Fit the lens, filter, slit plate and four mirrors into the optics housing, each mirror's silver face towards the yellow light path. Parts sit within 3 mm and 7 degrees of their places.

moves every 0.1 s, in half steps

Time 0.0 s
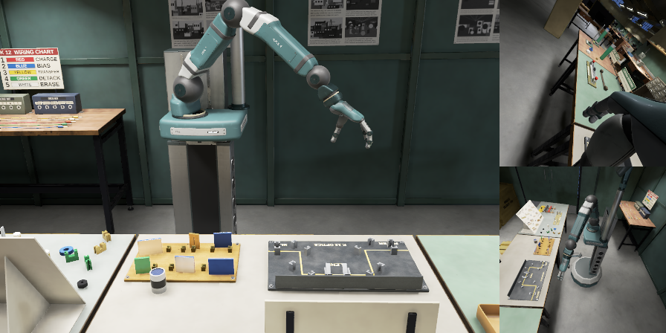C521 R580615617500600501589500455096t515488623i521606624m504606625e487513659

hold
R500496500
R500488500e500488500
R500476500e500476500
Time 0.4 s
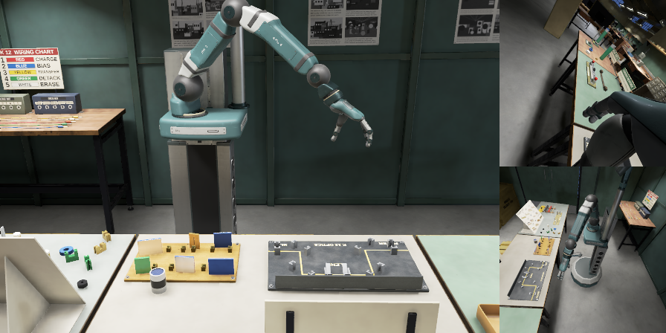C521 R580613617500600501589500455096t515488623i521606624m504606625e487512659

R498466500e500466500
R498458500e498460500
R500448500e496456503
R500452500e498458500
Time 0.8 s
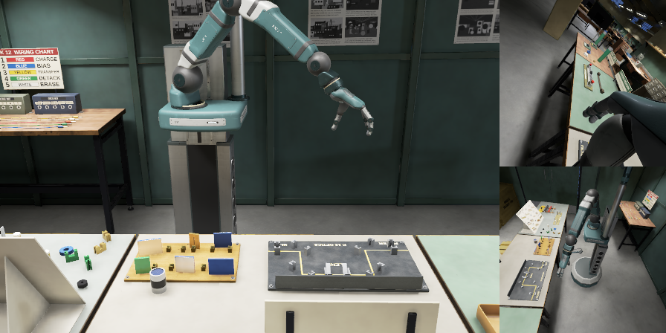C521 R580602617500600500589500455096t515488623i521606624m504606625e486504659

R500460500e500460500
R500462500e500460500
R500460500e500460500
R498462500e500460500
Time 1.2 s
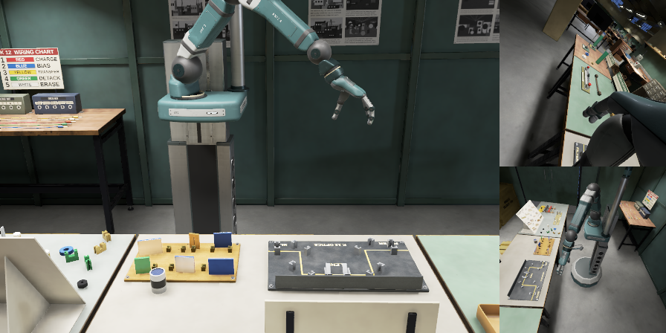C521 R580594617500600501589500455096t515488623i521606624m504606625e486495659

R498460500e500460500
R500460500e500460500
R500462500e502460500
R500460500e500458500
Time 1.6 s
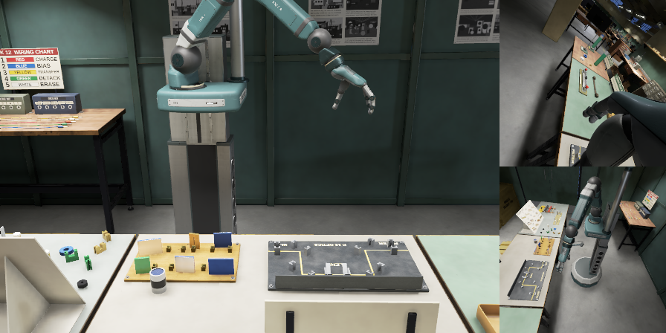C521 R580585617500600501589500455096t515488623i521606624m504606625e486486659

R500458500e500458500
R498458500e500458500
R498458500e500458500
R500458500e500458500
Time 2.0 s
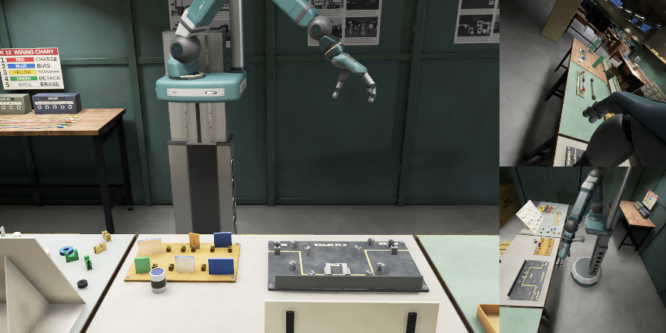C521 R580576617500600501589500455096t515488623i521606624m504606625e486476659

R500458500e500460500
R500466500e502462500
R500476500e505468497
R500488500e504482497
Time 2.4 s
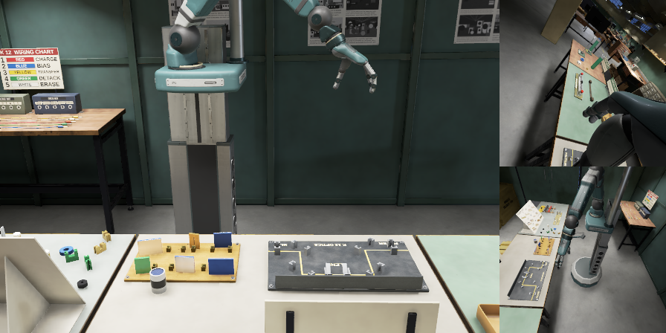C521 R580569617500600501589500455096t515488623i521606624m504606625e487468659

hold
hold
hold
hold
hold
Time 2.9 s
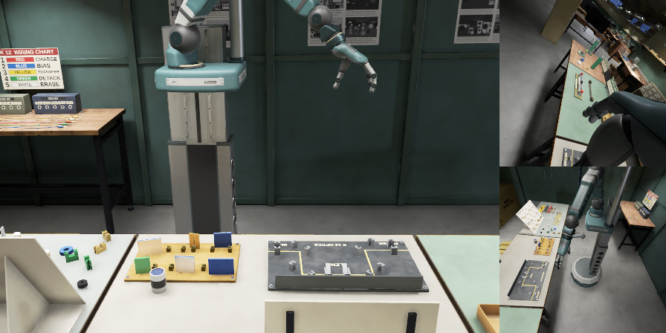C521 R580569617500600501589500455096t515488623i521606624m504606625e487468659

B501500503
B502500509
B504500518
B506500528
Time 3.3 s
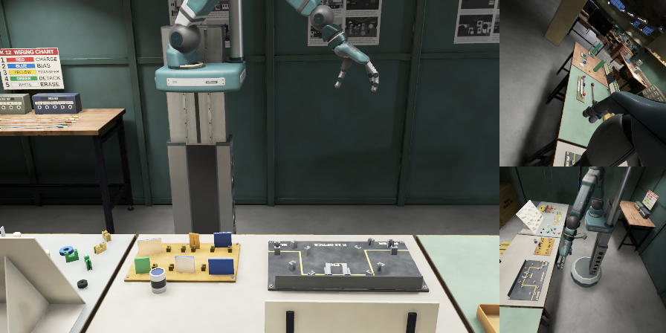C521 R583569621500600501591500458096t515488623i521606624m504606625e488468659

R500498502 B508500537
B510500545
B512501552
R500500500 B514501559
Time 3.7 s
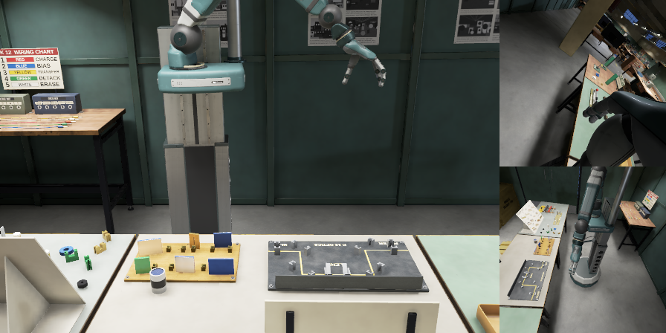C521 R593569638500600501596500472096t515488623i521606624m504606625e493467662

B515501564
B516501569
R500500502 B517501573
B517501577
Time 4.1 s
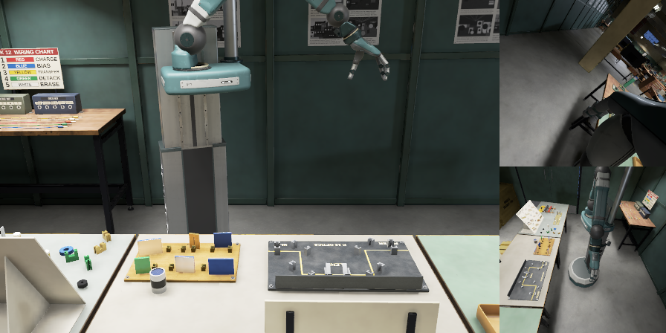C521 R602569665500600501600500493096t515488623i521606624m504606625e499468666

B518501579
B518502580
B518502580
B518502578
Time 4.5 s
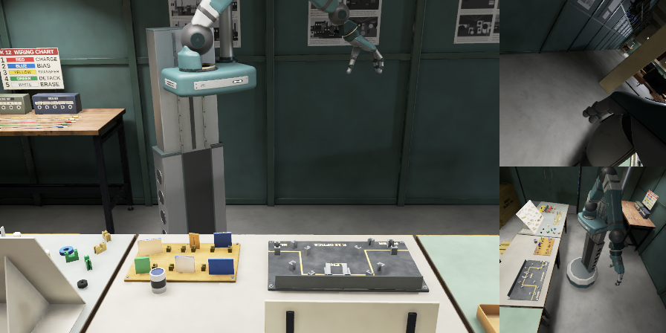C521 R605569698500600501598500518096t515488623i521606624m504606625e505468674

B518501575
B517501573
B516501570
B515501565
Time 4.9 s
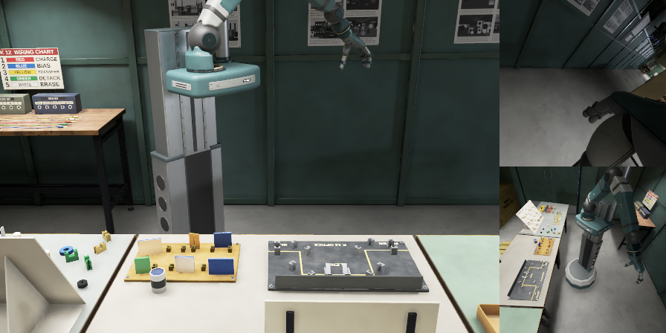C521 R602569727499600501592500539096t515488623i521606624m504606625e509468681

B513501559
B511501552
R499498499 B510501544
B509501536
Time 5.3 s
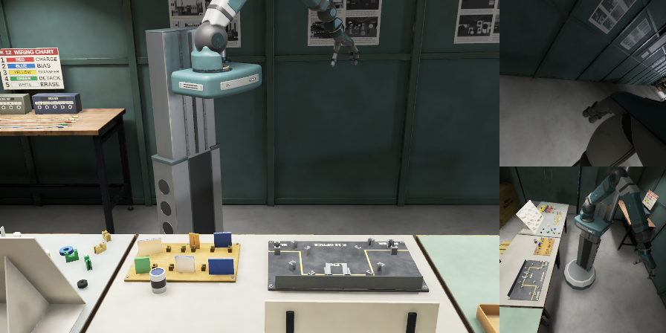C521 R595569746500600500585500553096t515488623i521606624m504606625e510467687

R501500499 B506501528
R501500499 B504501519
B502501510
R499498498
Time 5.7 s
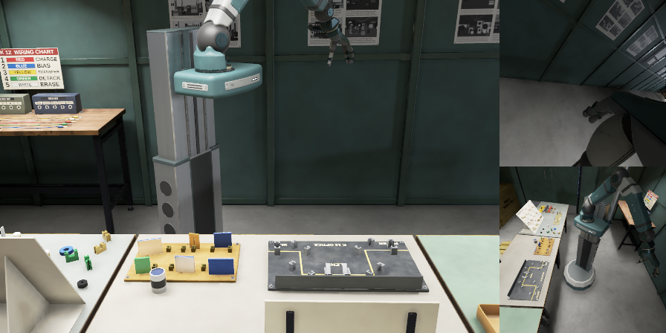C521 R593569752499600500582500557096t515488623i521606624m504606625e511468690

hold
hold
R500500500
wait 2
R506500492t500511501i500489501m500488500 B500500500
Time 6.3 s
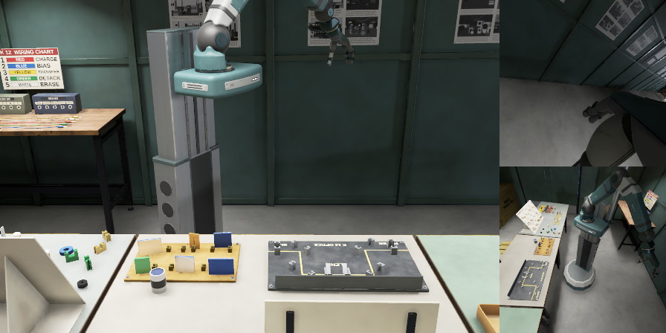C521 R593569751500600500582500557096t515488623i521606624m504606625e511467689

R514502483500502500500
R525504468499506498500t500513501i500487500m500488500
R538506452500508497500t500512500i500489500m500488500
R548508436499510496500t500512500i500488500m500488500
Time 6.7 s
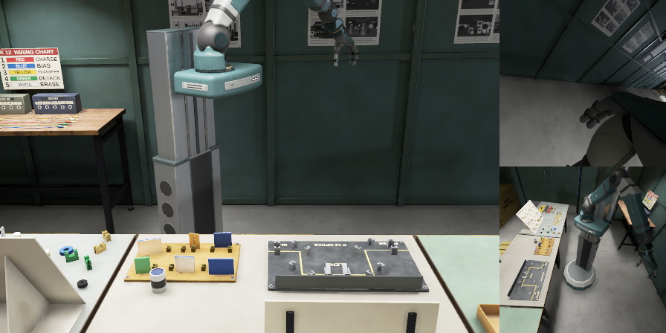C521 R598570745501600500585499553071t515503625i521589625m504591625e513468687

R555512420497512497500t500511500i500488500m500488500
R557512410497514497500t500511500i500488500m500488500
R556512405497514497500t500510500i500490500m500489500
R554512402496514495500t500508500i500495500m500495500
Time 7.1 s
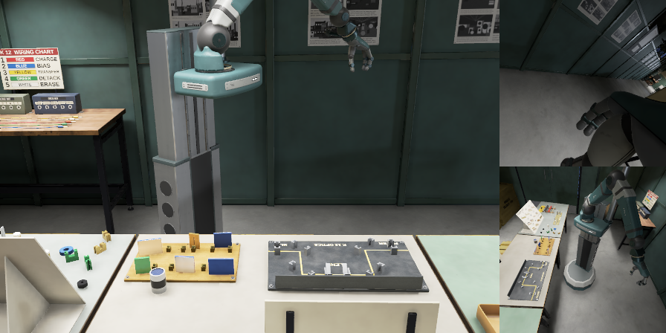C521 R610572726503600498590498545042t515517625i521574626m504575625e518470682

R548514399496514495500t500502500i500497500m500496500
R544514397496514495500i500499500m500499500
R540512396496514495500t500506499i500494499m500496499
R536514394496514495500t500501500i500499500m500499500
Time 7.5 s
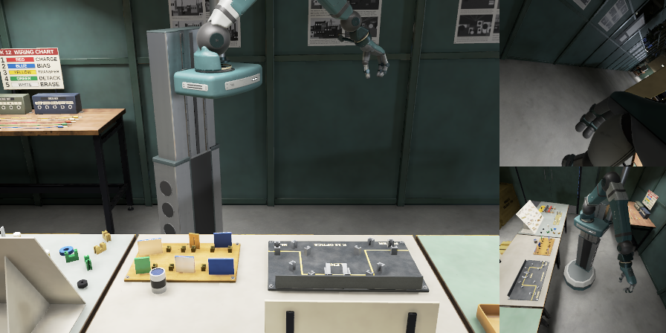C521 R620575705506600495594497535035t515521624i521570625m504571625e523471674

R532514392497514497500t500501500i500501500
R526514392496514498500m500501500
R522514390495514497500
R517516389495514497500
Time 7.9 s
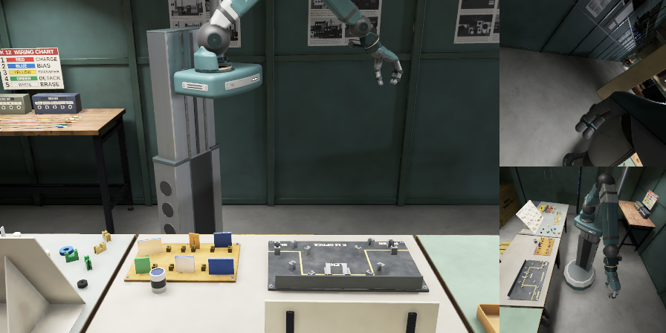C521 R626579681507599492597495525034t515522624i521571625m504571625e526473666

R514516389495514497500
R508516389495514497500
R504516390495514497500
R498516389496514498500
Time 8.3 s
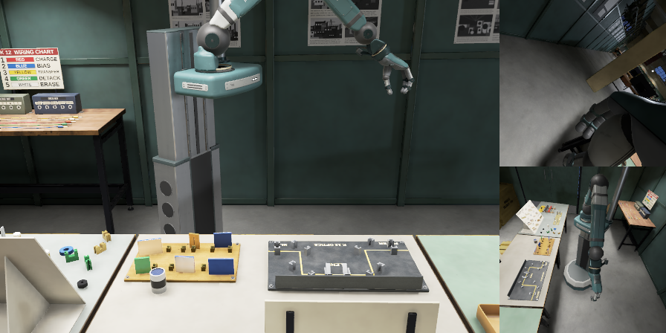C521 R628582658508599488599494514034t515522624i521571625m504571625e529475658

R495514389496514498500
R491516390496514498500
R487518388494514500500
R483518389493514498500
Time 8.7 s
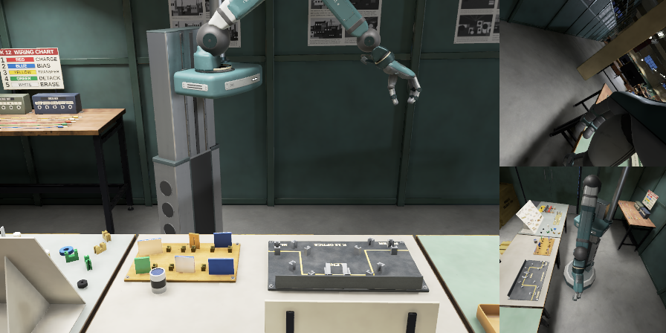C521 R627586634507598483600493504034t515522624i521571625m504571625e529477648

R477516392495514497500
R472518393494514500500
R468518394494514500500
R464518395494514500500
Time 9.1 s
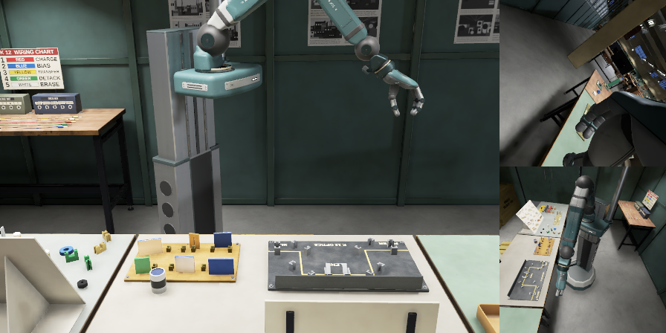C521 R621590611506598479599492493034t515522624i521571625m504571625e529478639

R461518397494514500500
R456518398494514500500
R452520399494514500500
R447520403494514500500
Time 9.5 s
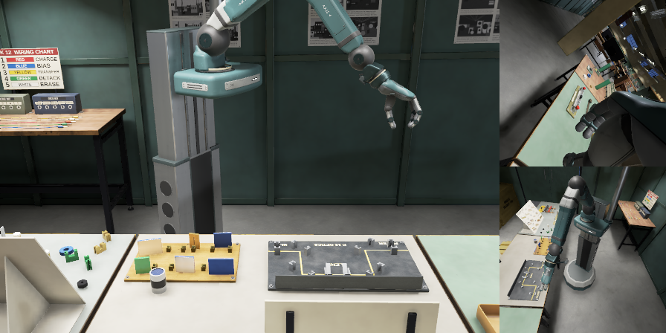C521 R612594589504597475598491483034t515522624i521571625m504571625e527480630

R444520406494514500500
R441520408496514501500
R437522409494514502500
R434522412493514501500
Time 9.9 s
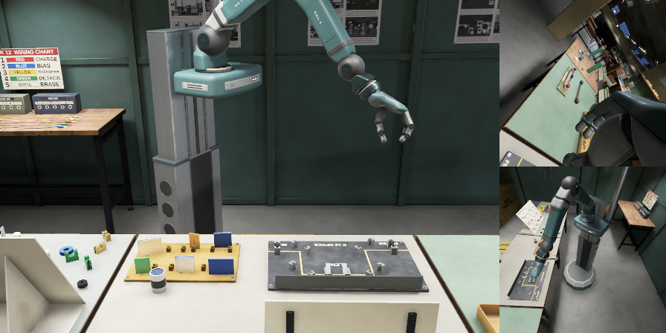C521 R599599569501596471596491473034t515522624i521571625m504571625e523482620

R429522416494514502500
R426520418496514501500
R423522421496514501500
R420522424494514502500
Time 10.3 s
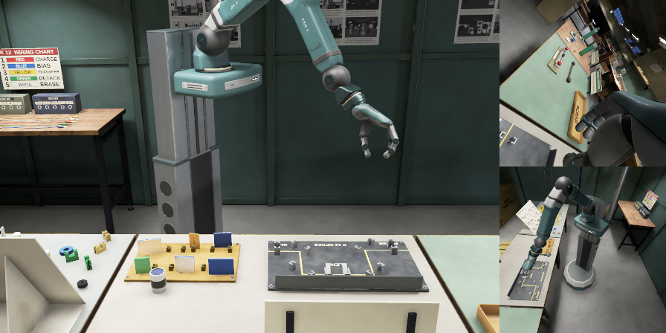C521 R583604551496594467592491463034t515522624i521571625m504571625e518485612

R418522428494514502500
R414524432494514502500
R412524436494516502500
R410524440494516502500
